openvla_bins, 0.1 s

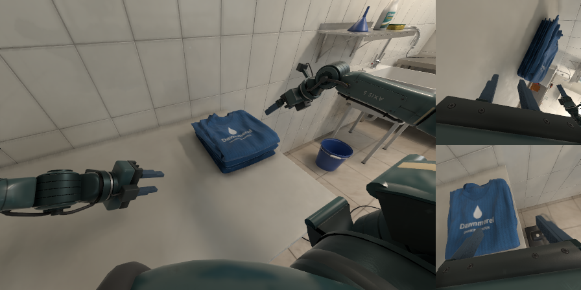R 244 -144 615, -31 22 93, 89 -29 36, 110. L -185 109 463, 52 13 85, 43 -89 -13, 41. Base. Head -28 40. Camera 1295, 0 -77 -64

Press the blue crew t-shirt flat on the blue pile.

131 127 130 126 130 135 254 128 128 128 128 128 128 96 128 128 128 128 128
